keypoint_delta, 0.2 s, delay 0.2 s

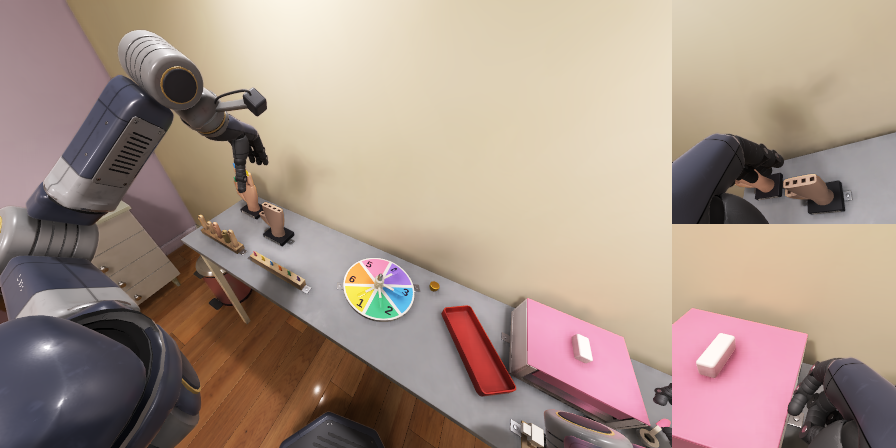R 607 556 63, -42 86 29, 57 0 82, 23, tips 17 20 106, 17 74 108, 7 43 74, -9 40 66, -21 39 59. L -187 260 448, 0 100 0, -14 0 -99, 96, tips 15 12 123, 21 -106 124, 4 -106 125, -13 -107 122, -28 -104 102. Base. Camera 655, 0 68 73, 100 0 0

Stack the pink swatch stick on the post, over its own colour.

R554542471498501484489502489i500500500m500500500l500500500 L500500500 B500500500
